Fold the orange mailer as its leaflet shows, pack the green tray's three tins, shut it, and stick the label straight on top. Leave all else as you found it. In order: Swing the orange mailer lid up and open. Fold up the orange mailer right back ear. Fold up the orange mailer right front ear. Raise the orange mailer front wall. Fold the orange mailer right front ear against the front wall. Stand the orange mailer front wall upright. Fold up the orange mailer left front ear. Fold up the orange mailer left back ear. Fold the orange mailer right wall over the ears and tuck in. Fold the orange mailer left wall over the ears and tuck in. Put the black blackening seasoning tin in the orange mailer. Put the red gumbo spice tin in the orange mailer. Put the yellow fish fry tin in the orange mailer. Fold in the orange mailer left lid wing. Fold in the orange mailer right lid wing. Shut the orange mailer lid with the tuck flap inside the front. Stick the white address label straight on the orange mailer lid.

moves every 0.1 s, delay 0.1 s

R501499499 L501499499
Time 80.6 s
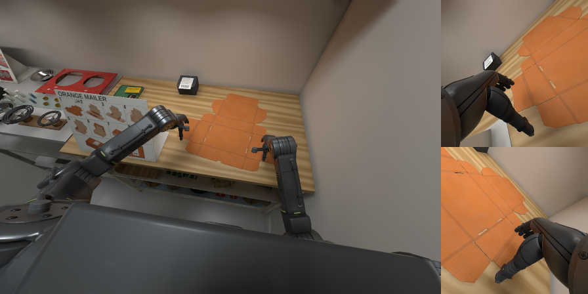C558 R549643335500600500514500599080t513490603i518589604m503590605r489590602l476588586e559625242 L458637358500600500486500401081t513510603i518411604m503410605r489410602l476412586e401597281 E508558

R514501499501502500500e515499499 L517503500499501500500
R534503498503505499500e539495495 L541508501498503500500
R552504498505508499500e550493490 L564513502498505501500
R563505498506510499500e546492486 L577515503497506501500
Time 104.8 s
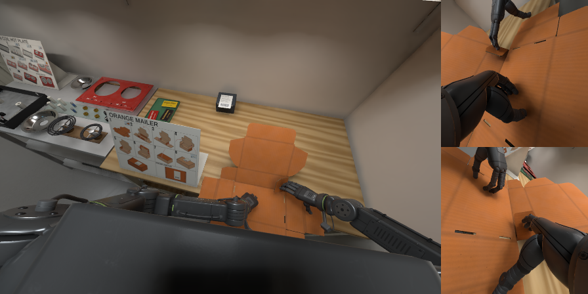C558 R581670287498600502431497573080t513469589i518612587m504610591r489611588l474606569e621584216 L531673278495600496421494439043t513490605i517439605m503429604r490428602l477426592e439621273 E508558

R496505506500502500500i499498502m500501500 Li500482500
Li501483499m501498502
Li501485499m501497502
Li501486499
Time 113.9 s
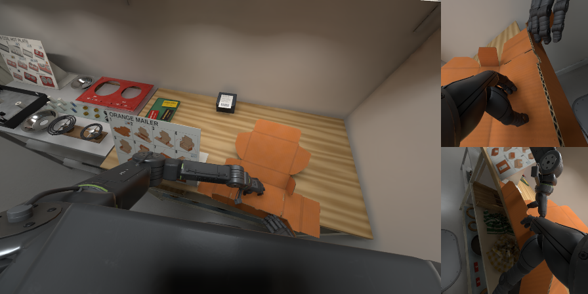C558 R550669247493599512455486588080t513469589i518610589m503610591r486612587l474606568e613581192 L537673294497600496400497495051t512493604i517430605m503428604r490428602l477426592e444607296 E508558

R488527445r502500501l500499501e482506479 Li500499500
R502532444497499500500r504499501e499503501 Lm501487503
R520536451491493495500e510502516
R536532466487489492500l501499502
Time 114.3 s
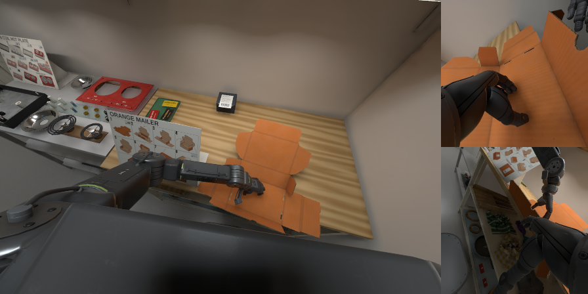C558 R549678230492599513457485589080t513469589i518610589m503610591r489611588l474606569e610582189 L537673294497600496400497495052t512493604i517429605m503428604r490428602l477426592e445607297 E508558

R548524482487489491500 Li500499500m501488503
R543515494490492493500
R528507500 Lm501488503
R514503501 Li501498501m501488504
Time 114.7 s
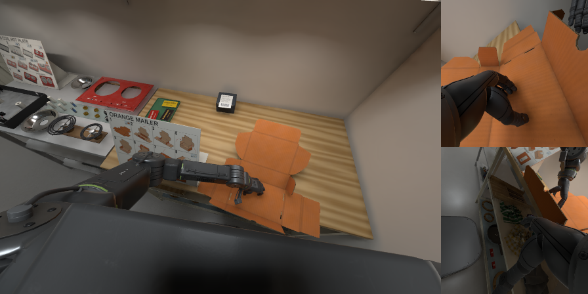C558 R562684225499600501448499585080t513469589i518610589m503610591r489611588l474605570e616579195 L537673294497600496400497495051t512493604i517430605m504428604r490428602l477426592e444607296 E508558

Li501497501
hold
Li500497500m500488503
hold
Li500497499
R500500501
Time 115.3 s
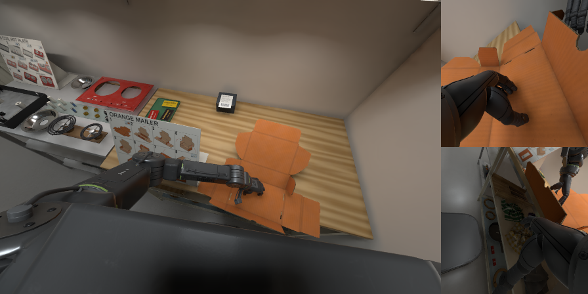C558 R563684225500600500447500585080t513469589i518610589m503610591r489611588l474605570e616579195 L537673294497600496400497495052t512493604i518429606m504429605r490428602l477426592e444607296 E508558

R499500500
Li500501500
Li500502500
hold
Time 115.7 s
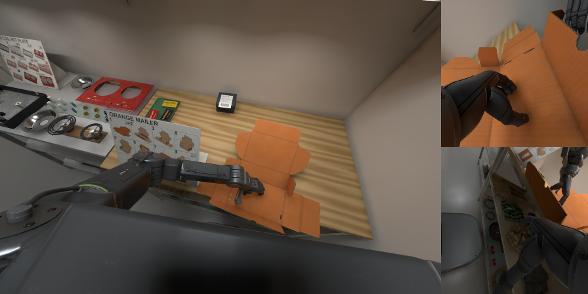C558 R563684225500600500447500585080t513469589i518610589m503610591r489611588l474605570e616579195 L537673294497600496400497495052t512493604i518427605m503429605r490428602l477426592e444607296 E508558

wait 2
R499500501500500501500
R496499501500499503500 Lm500487503
R491498500500498505500
R486496499500496508500
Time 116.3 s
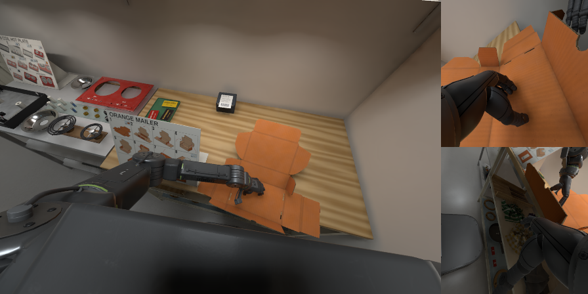C558 R561684225498600500447499585080t513469589i518610589m503610591r489611588l474605570e616579195 L537673294497600496400497495052t512493604i518428605m503429605r490428602l477426592e444607296 E508558

R481494496499494511500
R477493493497493513500
R475492489495491514500e502502505
R475493483492489515500e502502505
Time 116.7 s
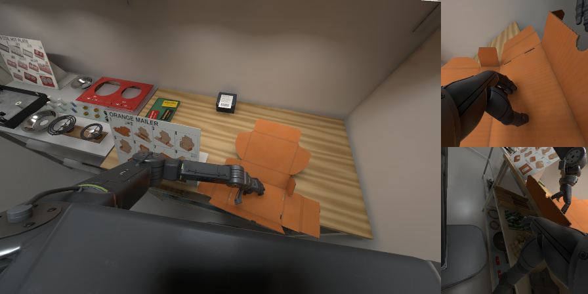C558 R554682223485599498441493581080t513469589i518610589m503610591r489611588l474605570e616579197 L537673294497600496400497495052t512493604i518428605m503429605r490428602l477426592e444607296 E508558

R477494477489487513500e502502505
R481496471486487511500e502502507
R487499468484486507500e503502508
R495503466483487501500
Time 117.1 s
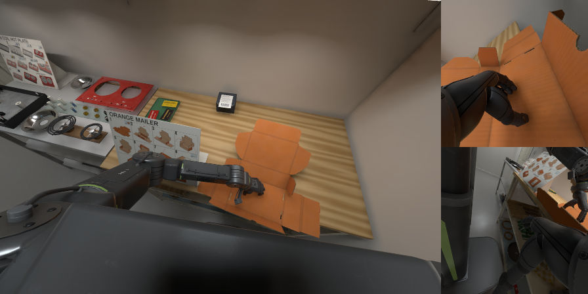C558 R547680213474595482431495572080t513469589i518610589m503610591r489611588l474605570e617580198 L537673294497600496400497495052t512493604i518428605m503429605r490428602l477426592e444607296 E508558

R504507468483488495500
R512510472484490490500e504502510
R520513479487493486500e505501512
R526515488492496482500e504502512
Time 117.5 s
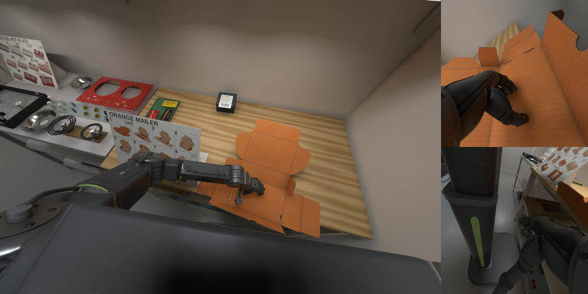C558 R549683203484591463423512563080t513469589i518610589m503610590r489611588l474605570e618581200 L537673294497600496400497495052t512493604i518428605m503429605r490428602l477426592e444607296 E508558

R530516499498501480500e504501510
R530514510504504480500e503501509
R527511520509507482500e503500508
R523508527513509486500e503500507
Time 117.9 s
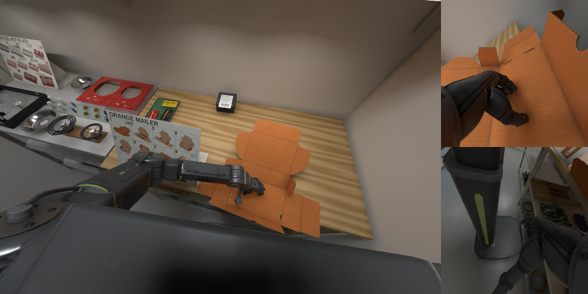C558 R559688204503593463429528565080t513469589i518610589m503610590r489611588l474605570e619581203 L537673294497600496400497495052t512493604i518428605m503429605r490428602l477426592e444607296 E508558

R518504532516511490500e502500506
R512499534518511495500e502500506
R506495535519511498500e502500505
R501492532518510502500e502500504
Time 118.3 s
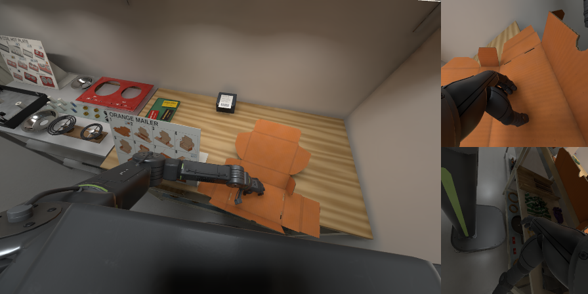C558 R564689214508598480440521577080t513469589i518610589m503610590r489611588l474605570e620581206 L537673294497600496400497495052t512493604i518428605m503429605r490428602l477426592e444607296 E508558

R498491529517508504500e501501504 Lm500486503
R497491524514507505500e501500503
R496492519511505505500e501500502
R497494514508503505500
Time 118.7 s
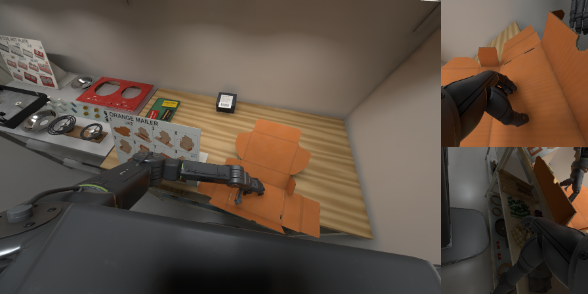C558 R564686223503600496446505584080t513469589i518610589m503610590r489611588l474605570e620581207 L537673294497600496400497495052t512493604i518428605m503429605r490428602l477426592e444607296 E508558

R498496508
hold
Lm501486503
hold
